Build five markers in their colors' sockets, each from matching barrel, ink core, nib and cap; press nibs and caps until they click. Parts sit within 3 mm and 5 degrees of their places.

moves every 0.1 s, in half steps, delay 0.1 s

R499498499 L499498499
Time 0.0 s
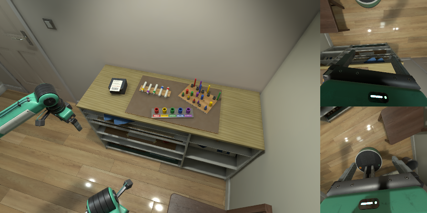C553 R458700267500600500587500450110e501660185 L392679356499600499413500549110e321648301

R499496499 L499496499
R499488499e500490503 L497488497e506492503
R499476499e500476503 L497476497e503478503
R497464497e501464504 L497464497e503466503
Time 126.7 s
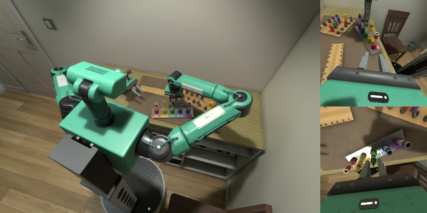C553 R522722427500600500596500473024e589649363 L467729446574544449444499417030e336693457

R544444503e508478468 L500498497
R573482506e519502458
R594520508e524526459
R604542510e527534456
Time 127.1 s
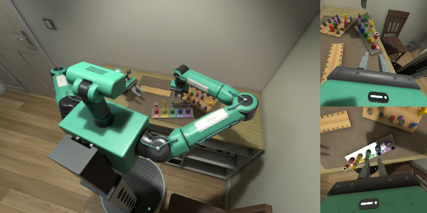C553 R533716428500600501596500473024e591647357 L467729446574544449444499417030e336693457

R604542510e523534460
R603542509e517532468
R601540510e515528470
R603542509e512528475
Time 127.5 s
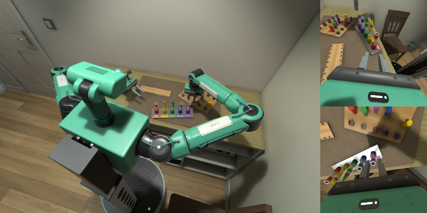C553 R555725431500600500596500473024e596654348 L468729446574544449444499417030e336693457

R601542510e509526483
R601546510e508528488
R593548510e504526496
R562548505
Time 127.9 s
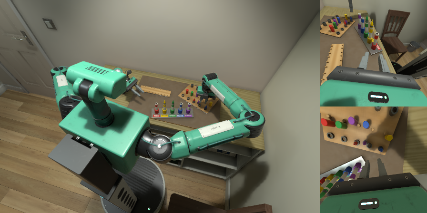C553 R577735433500600500596501473024e598660344 L468729446574544449444499417030e336692457

R528542501
R508524500
R500508497
hold
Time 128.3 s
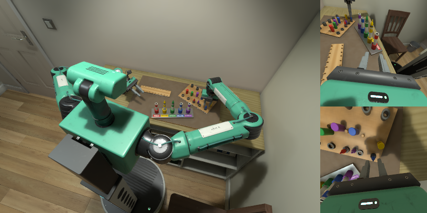C553 R584743434500600500596500473024e599664344 L468729446574544449444499417030e336693457

hold
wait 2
R497496500
hold
hold
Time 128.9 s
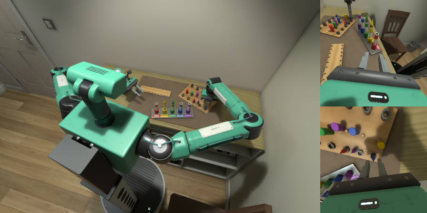C553 R583742434500600501596500473024e599664344 L468729446574544449444499417030e336693457

hold
R499510499
R499520499
R499530499
R500532500
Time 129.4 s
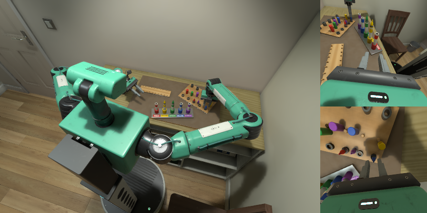C553 R583745434500600501596500473024e599665344 L468729446574544449444499417030e336693457

R499528499
R499518499
hold
hold
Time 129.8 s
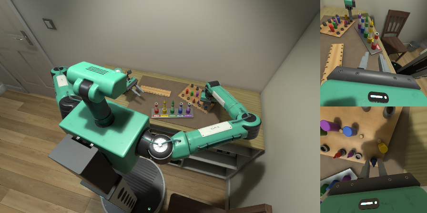C553 R583751434500600500596500473024e599667345 L468729446574544449444499417030e336693457

hold
R499498499500500500476
hold
hold
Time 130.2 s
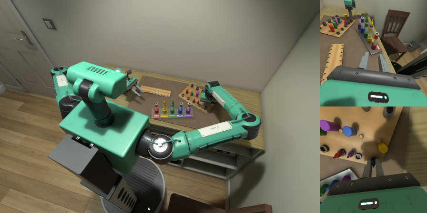C553 R583751434500600500596500473012e598667345 L468729446574544449444499417030e336693457

hold
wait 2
R499472499
R497442497e499474499
R486414497
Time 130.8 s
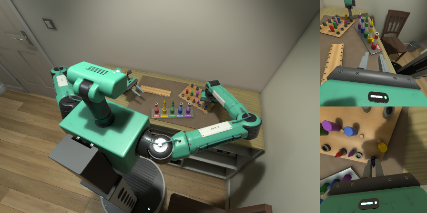C553 R583747434500600501596500473011e599667345 L468729446574544449444499417030e336693457

R469404493
R445410491
R426424487
R409446486e492470512
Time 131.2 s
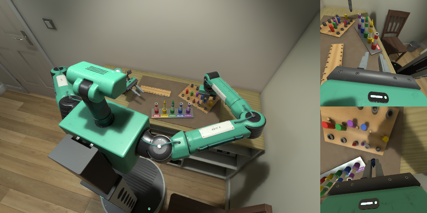C553 R573727432500600501596500473011e598658343 L468729446574544449444499417030e336692457

R399460484e489474524
R395470483e488474528
R393474481
R395478483
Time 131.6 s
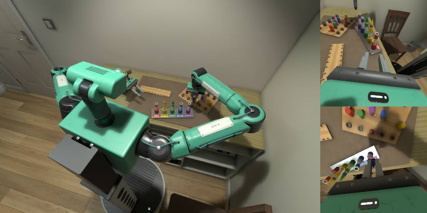C553 R554721430500600501596500473011e596653346 L468729446574544449444499417030e336693457

R403484483
R433506489
R466524493
R489522497
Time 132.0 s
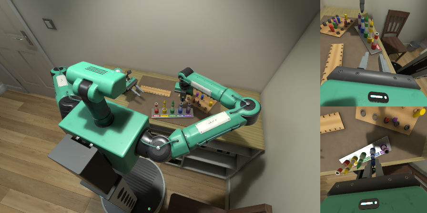C553 R537720427500600500596500473011e593650353 L467729446574544449444499417030e336692457

hold
R500500497
hold
hold
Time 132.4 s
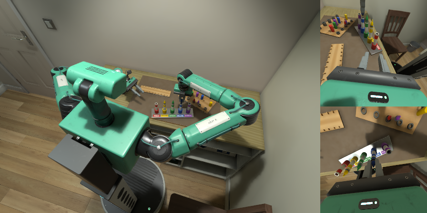C553 R536722427500600500596500473011e593652354 L468729446574544449444499417030e336692457

hold
R500500497
R500500497
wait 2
R501504499
R501510499501500501500
R500514497
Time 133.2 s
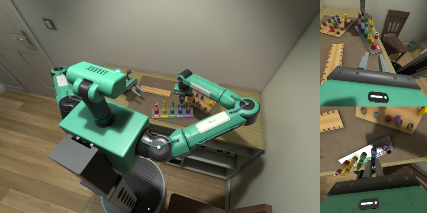C553 R536723427500600500596500473011e593652354 L467729446574544449444499417030e336692457

R500518497
R499524499
R499528499e498508510
R499522499
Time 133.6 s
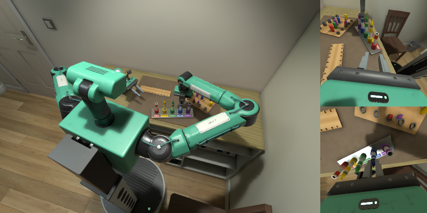C553 R536727427499600501596501473011e594654355 L468729446574544449444499417030e336692457

hold
hold
hold
R503510497500500500513
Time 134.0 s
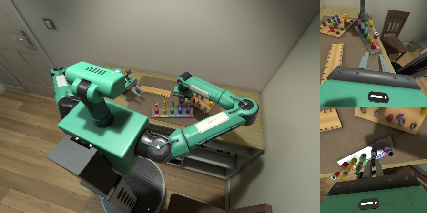C553 R536727427500600501596501473011e594653355 L467729446574544449444499417030e336692457

R503502497
R500498497
hold
hold
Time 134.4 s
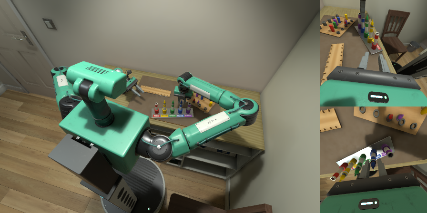C553 R537728427500600501596501473024e594654355 L468729446574544449444498417030e336692457

hold
hold
hold
R500482500500508500500
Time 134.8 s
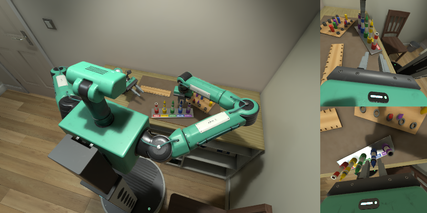C553 R536727427500600501596501473024e594653355 L467729446574544449444499417030e336692457

R501464499500518500500
R501448499500526500500
R507450502500532500500
R525480512500536500500
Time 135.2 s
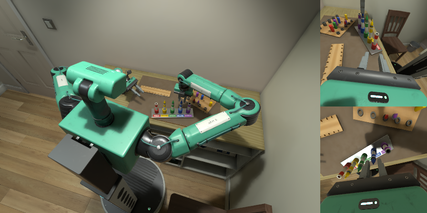C553 R537721427500600501593501463024e593651354 L468729446574544449444499417030e336692457

R542514522500536500500e501504499
R553534528500536500500e501512504
R555536528500536500500e501518507
R554536526500536500500e501518507
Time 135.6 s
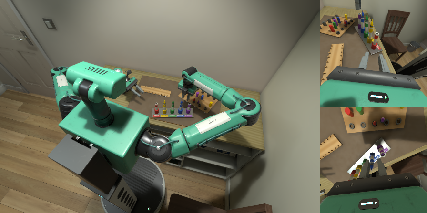C553 R544721432500600501580501440024e594651353 L468729446574544449444499417030e336692457

R554536526500536500500
R554534529501536499500
R554536529501536499500
R555536528500536500500
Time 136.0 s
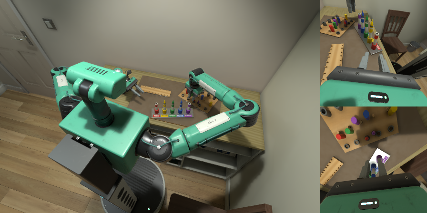C553 R556729438500600501561501421024e594655354 L468729446574544449444499417030e336693457

R555536528500536500500
R553536528501534499500
R548534526501534499500
R532530517501528499500
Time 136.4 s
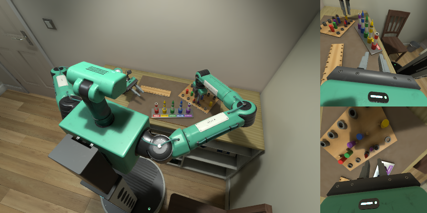C553 R567737444500600500539501408024e594659357 L468729446574544449444499417030e336693457

R514524506500518500500
R503514500500508500500
R500504497
hold
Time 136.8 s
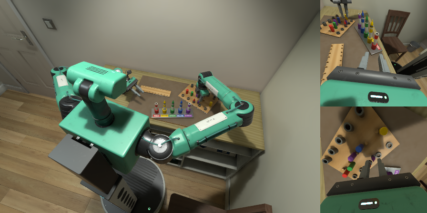C553 R572743447500600500525500403024e594662359 L468729446574544449444499417030e336693457

hold
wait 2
R499510499
R496522498500500497500e495504513
R497532497e494506517
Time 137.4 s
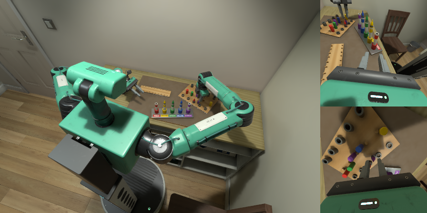C553 R572743447500600501525501403024e594662359 L468729446574544449444499417030e336693457

R499532499500500500500e495514515
R499528499
R499520499
hold
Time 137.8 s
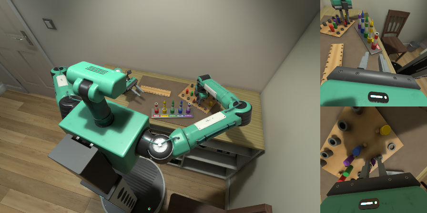C553 R572750447500600500525500403024e593664361 L468729446574544449444499417030e336692457

hold
R500498497500500500476
hold
hold
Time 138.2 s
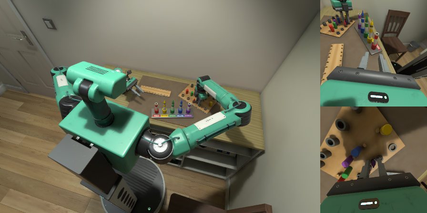C553 R572752447500600500525500403012e593665361 L468729446574544449444499417030e336692457

hold
hold
hold
R499476499
R496452496
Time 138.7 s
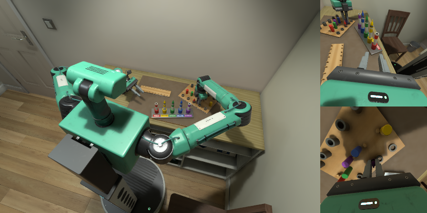C553 R572751447500600500525500403011e593665361 L468729446574544449444499417030e336692457

R486426485
R474416475
R459420461
R448430450e506462468
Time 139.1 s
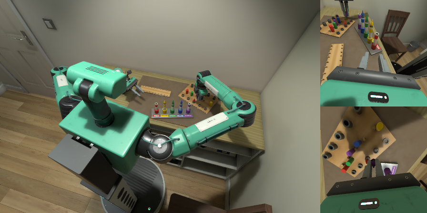C553 R568736443500600501525501403011e594659357 L468729446574544449444499417030e336692457

R444438445
R444440445
R446446447
R454460453
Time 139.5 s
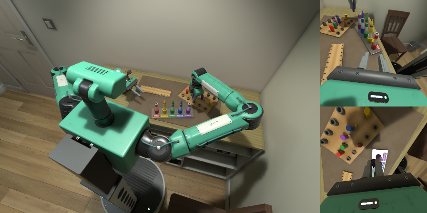C553 R556724432501600501525500403011e595652349 L468729446574544449444499417030e336692457

R467488467
R484514482
R495518494
hold
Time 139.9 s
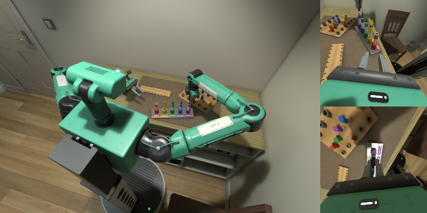C553 R551722427500600500525500403011e596651346 L467729446574544449444499417030e336692457

hold
hold
hold
R500504497
R499510496
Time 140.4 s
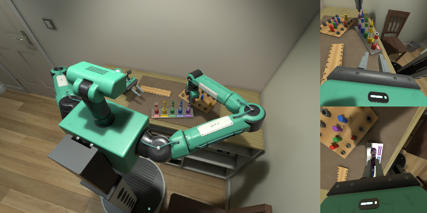C553 R551723427500600500525500403011e596651346 L468729446574544449444499417030e336692457

R499514496e500500503
R499516499
R499522499
R499530499
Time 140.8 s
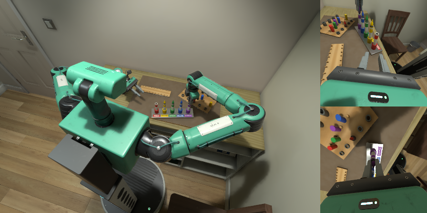C553 R551726427500600500525500403011e596652347 L468729446574544449444499417030e336692457

R500520497
hold
hold
hold
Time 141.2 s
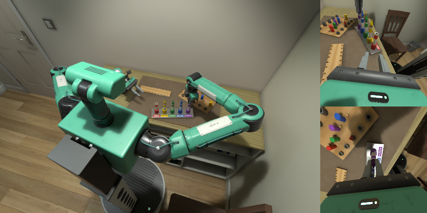C553 R550727427501600501525501403011e596653347 L467729446574544449444499417030e336692457

R502508496500500500513
R502500496
R500498497
hold
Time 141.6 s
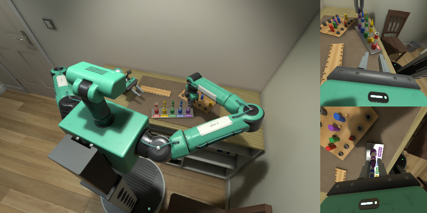C553 R551728427500600500525500403024e596653347 L468729446574544449444498417030e336693457

hold
hold
hold
R501498499
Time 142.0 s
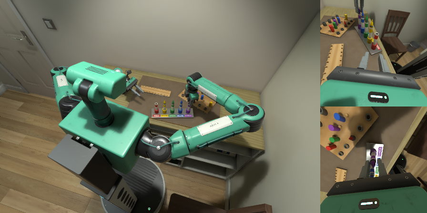C553 R550727426501600501525500403024e596653347 L467729446574544449444499417030e336692457

hold
hold
hold
R499484499500492500500
R500470500500482500500
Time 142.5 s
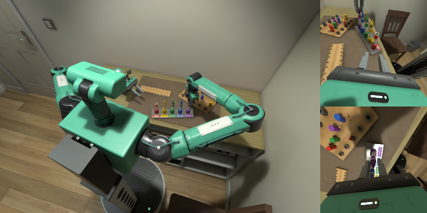C553 R551727426500600501525500403024e596653347 L468729446574544449444499417030e336692457

R500454500500472500500
R500452500500468500500
R505470509500464500500e495488507
R512500519500464500500
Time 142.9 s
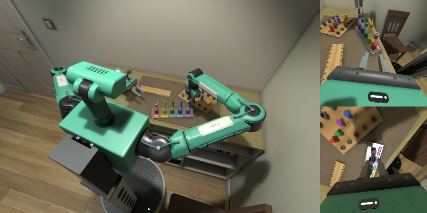C553 R551719427500600501544501410024e596650346 L468729446574544449444499417030e336692457

R517524528500464500500
R518536532500466500500
R521540535500464500500
R521538535500464500500
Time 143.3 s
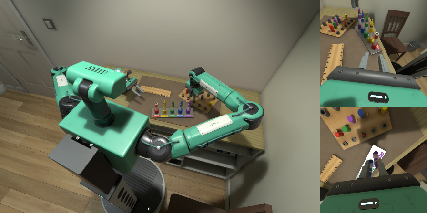C553 R555724433500600500566500425024e595653351 L468729446574544449444499417030e336692457

R520538533501464499500
R518538535501464499500
R520540536501464499500
R521540535500464500500e489518535
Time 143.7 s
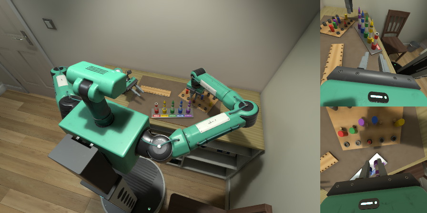C553 R559731440500600501582500442024e594657355 L468729446574544449444499417030e336692457

R520538533500466500500
R518536532501466499500
R515530525501474499500
R512520516500482500500
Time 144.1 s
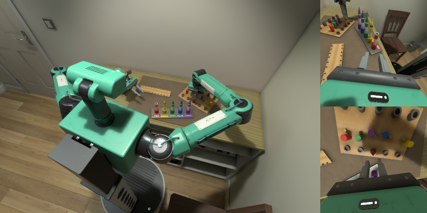C553 R563740448501600500594500465024e592661362 L468729446574544449444499417030e336692457

R504508507500490500500
hold
hold
hold
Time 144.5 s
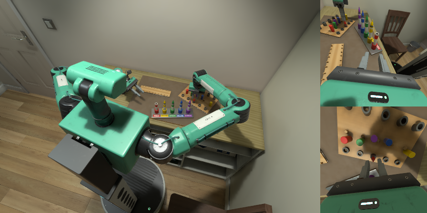C553 R564743450501600500596500474024e591663364 L468729446574544449444499417030e336692457

hold
R501498499
R500504497
R497514497501500501500
R496524498
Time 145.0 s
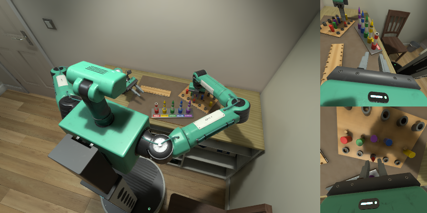C553 R564743450501600500596500473024e591663364 L468729446574544449444499417030e336692457

R499532499
R499532499
R500524497
R500512497
